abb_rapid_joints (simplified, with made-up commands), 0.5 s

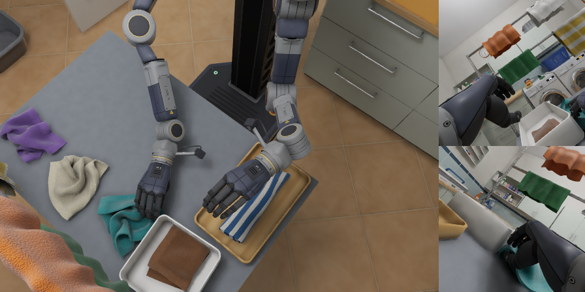R joints -23 67 -105 25 -35 -33 135, 698 217 37, 67 32 -67, 60 29 74, 18, tips 15 30 124, 21 63 126, 4 64 125, -12 64 122, -28 66 110. L joints 35 31 0 95 -119 58 135, 608 358 230, 77 -17 -62, -60 13 -79, 40, tips 15 -19 124, 21 -74 125, 4 -74 125, -12 -75 122, -27 -77 109. Torso joints 543. Base. Camera 766 494 1099, -30 -23 -93, -61 79 0
T_ROB_R: MoveAbsJ [-23.4,67.1,-105.1,25.3,-34.9,-32.7,135.0], v10, fine, tool0;
T_ROB_R: g_MoveTo 18.0;
T_ROB_R: Set_thumb [15.3,30.3,124.3];
T_ROB_R: Set_index [20.9,63.2,125.6];
T_ROB_R: Set_middle [4.3,63.6,125.0];
T_ROB_R: Set_ring [-12.4,63.9,121.6];
T_ROB_R: Set_little [-27.8,65.9,109.6];
T_ROB_L: MoveAbsJ [35.2,31.3,0.0,95.1,-119.2,57.8,135.3], v10, fine, tool0;
T_ROB_L: g_MoveTo 40.0;
T_ROB_L: Set_thumb [14.9,-19.3,124.0];
T_ROB_L: Set_index [21.0,-74.4,125.2];
T_ROB_L: Set_middle [4.1,-74.2,125.1];
T_ROB_L: Set_ring [-12.4,-74.7,121.9];
T_ROB_L: Set_little [-27.2,-76.8,109.1];
Set_torso [542.7];
Set_base [0.0,0.0,0.0];

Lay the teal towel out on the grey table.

T_ROB_R: g_MoveTo 0.3;
T_ROB_R: Set_thumb [15.4,39.0,124.4];
T_ROB_R: Set_index [20.9,51.5,125.7];
T_ROB_R: Set_middle [4.3,55.5,125.0];
T_ROB_R: Set_ring [-12.4,53.8,121.7];
T_ROB_R: Set_little [-27.9,53.7,109.7];
T_ROB_L: Set_thumb [15.0,-19.3,124.0];
T_ROB_L: Set_index [20.9,-74.3,124.9];
T_ROB_L: Set_middle [4.1,-74.4,124.9];
T_ROB_L: Set_ring [-12.4,-74.6,121.9];
T_ROB_L: Set_little [-27.2,-76.6,109.1];
Set_base [-0.1,0.2,0.0];
